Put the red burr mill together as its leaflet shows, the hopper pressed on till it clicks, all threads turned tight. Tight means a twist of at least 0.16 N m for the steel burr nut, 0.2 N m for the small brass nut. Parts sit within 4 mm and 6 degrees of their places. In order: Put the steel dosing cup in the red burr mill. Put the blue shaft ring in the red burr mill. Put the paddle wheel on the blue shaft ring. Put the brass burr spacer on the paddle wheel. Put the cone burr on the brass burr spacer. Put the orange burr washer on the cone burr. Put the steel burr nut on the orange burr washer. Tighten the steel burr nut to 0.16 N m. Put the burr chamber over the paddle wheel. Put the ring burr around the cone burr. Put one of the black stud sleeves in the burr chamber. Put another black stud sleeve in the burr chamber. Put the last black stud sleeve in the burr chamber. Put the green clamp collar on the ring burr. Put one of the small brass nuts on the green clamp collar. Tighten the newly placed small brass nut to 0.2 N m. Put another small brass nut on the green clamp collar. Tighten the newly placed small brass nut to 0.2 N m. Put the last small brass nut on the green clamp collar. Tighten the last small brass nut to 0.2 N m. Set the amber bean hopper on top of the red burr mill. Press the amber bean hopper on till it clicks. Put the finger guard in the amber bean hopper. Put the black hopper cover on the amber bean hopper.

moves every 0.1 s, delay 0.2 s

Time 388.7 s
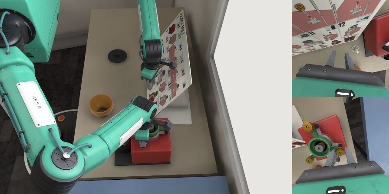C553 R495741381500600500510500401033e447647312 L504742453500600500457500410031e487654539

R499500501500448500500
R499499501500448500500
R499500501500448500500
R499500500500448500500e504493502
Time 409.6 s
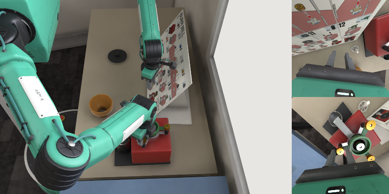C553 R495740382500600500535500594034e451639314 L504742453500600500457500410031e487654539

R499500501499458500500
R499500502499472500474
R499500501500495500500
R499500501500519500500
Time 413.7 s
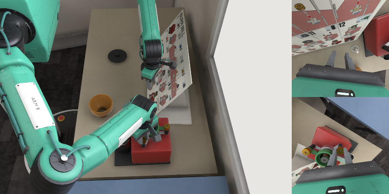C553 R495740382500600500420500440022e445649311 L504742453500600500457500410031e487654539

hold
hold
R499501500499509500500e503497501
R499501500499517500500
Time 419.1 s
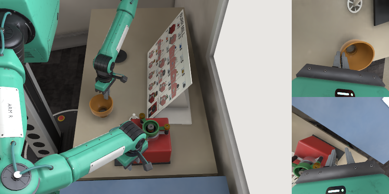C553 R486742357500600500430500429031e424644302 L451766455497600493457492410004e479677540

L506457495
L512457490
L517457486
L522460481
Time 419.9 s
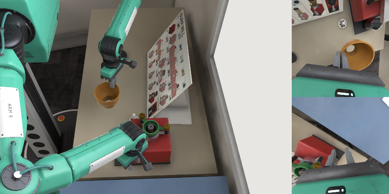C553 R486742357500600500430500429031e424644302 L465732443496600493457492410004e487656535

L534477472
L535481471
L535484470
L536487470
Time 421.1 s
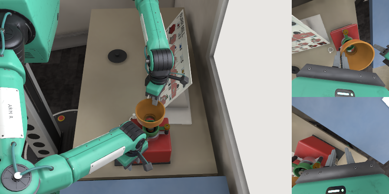C553 R486742357500600500430500429031e424644302 L508716408496600493457492410004e488648501

hold
L499502501
L499510500
L499517501499500500500
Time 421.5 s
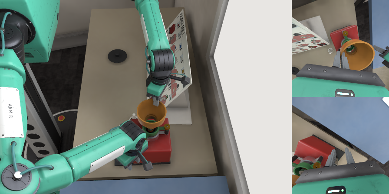C553 R486742357500600500430500429031e424644302 L509716408496600493457492410004e488648502

L499516502
L499512502
L498509501
L498508501
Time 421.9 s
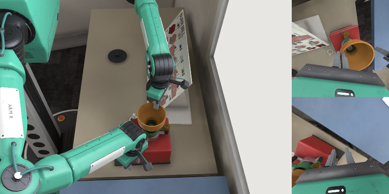C553 R486742357500600500430500429031e424644302 L509723408496600492457491410004e487652501

L498505501
hold
L499500501
hold
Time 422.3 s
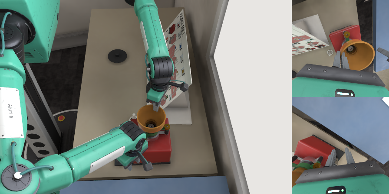C553 R486742357500600500430500429031e424644302 L509725408496600492457491410004e487653501

hold
L499503501
L499506501500500500518
L499505501
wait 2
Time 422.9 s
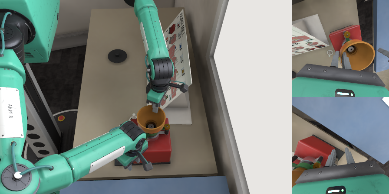C553 R486742357500600500430500429031e424644302 L509727408496600492457491410022e486654501

L499499501500500500540
L499493501500500500540
L498487500500500500540
L495484494500500500536
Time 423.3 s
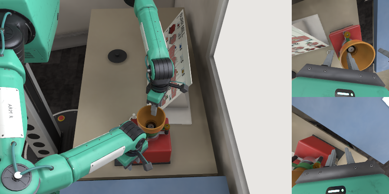C553 R486742357500600500430500429031e424644302 L509725408496600492457491410062e487653501

L492486487
L489490478502500499500
L488496474504500498500
L490501481505500497500
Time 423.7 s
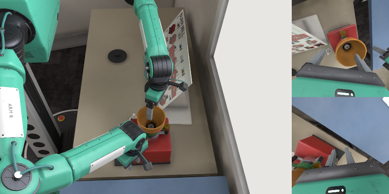C553 R486742357500600500430500429031e424644302 L506720402496600493457492410098e486650495

L493504490505500497500
L497506498
L499508501
L499511502
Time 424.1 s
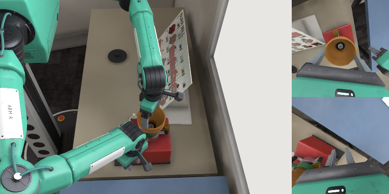C553 R486742357500600500430500429031e424644302 L503721396500600500457500410098e483649486

L498515501
L499515501
hold
L499515502
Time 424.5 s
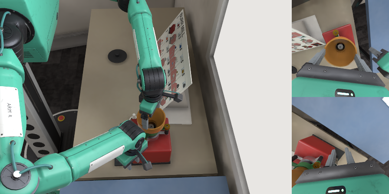C553 R486742357500600500430500429031e425644302 L503721396501600500457501410098e482650485

hold
L499513502
L499504501
L499494502499500501460
L503491511497500501460
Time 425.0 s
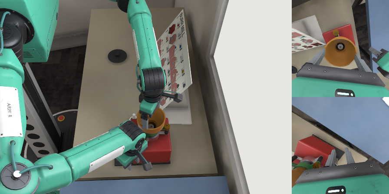C553 R486742357500600500430500429031e425645302 L503721396501600500457501410098e482650485

L507493522495500502460
L510497530494500503460
L511502530495500503473
L507512518
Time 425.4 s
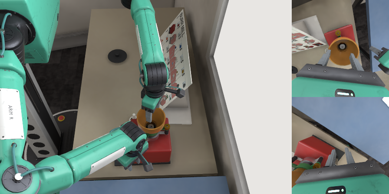C553 R486742357500600500430500429031e424644302 L506719402498600496457495410046e486649496

L501520505499500500500
L498520499
L499514500
L499507502
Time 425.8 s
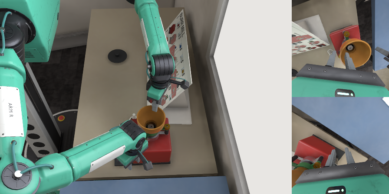C553 R486742357500600500430500429031e424644302 L509724408496600492457491410030e487653501

hold
hold
L499500501500500500470
hold
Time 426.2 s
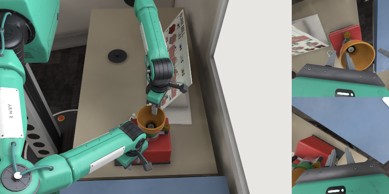C553 R486742357500600500430500429031e424644302 L509727408496600492457491410030e486654501

hold
hold
hold
L499499501
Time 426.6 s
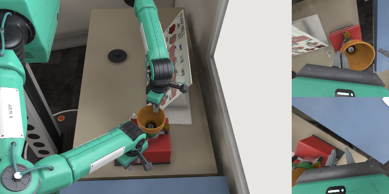C553 R486742357500600500430500429031e424644302 L508727408497600493457492410004e486654500

L499498501
hold
hold
L499500501500500500500
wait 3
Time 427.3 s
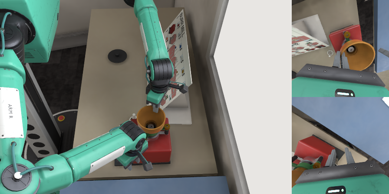C553 R486742357500600500430500429031e424644302 L508727408497600493457492410004e486654500

L499500501500500500520
hold
hold
hold
R497498507500497499500 L498495501499499500500
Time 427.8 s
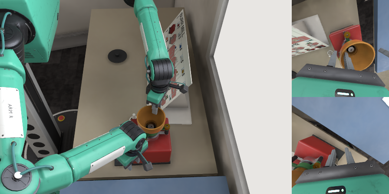C553 R486742357500600500430500429031e424644302 L509727408497600493456492410024e486654500

R494493522500489499500 L499481502
R491489538499482500500 L497473509499498501500
R489489549499477500500 L490481526500495501500
R489492555500475500500 L485494542501492500516
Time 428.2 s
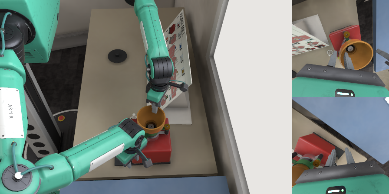C553 R484740363501600500438501421031e427645303 L508721408497600492458491410024e488650503

R491495558500474500500e539508518 L482502550501491501500
R493498556500474500500e543507522 L480506551501490501500
R494501556500474501500 L479509552502490501500
R496505555500474501500 L480510551502490501500
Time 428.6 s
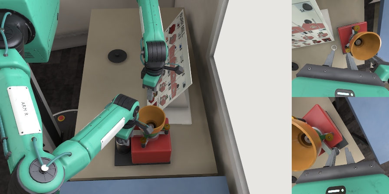C553 R480737386501600500472500404031e443649311 L502719426497600492469492405040e490648523

R499509555500474500500 L480511550502490502500
R501514554501474500500e544514542 L479512551502490502500
R504521552501474500500e542513546 L480512551501490501500
R507527548500475500500 L480512551501490501500
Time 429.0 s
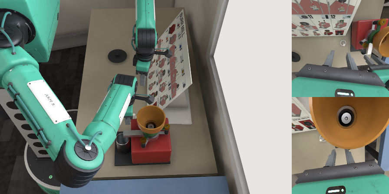C553 R479740410500600500512500401031e463656327 L493723447496600494484494402040e487649544

R508535540500475500500 L480513550501490501500
R508540531501476499500 L480514549501490501500
R504540518501479499500 L480514549501490502500
R502532508500484500500 L480515549502490502500
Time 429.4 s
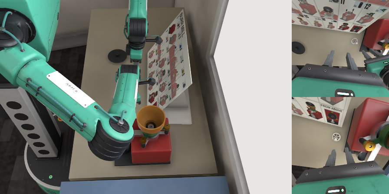C553 R483753429500600499548500412031e475665345 L485728469496600494499494400040e480651564

R500516502500492500500 L481516548502490501500
L481517548501490501500
R499501499 L481517547501490501500
L481519547501490501500e467499537
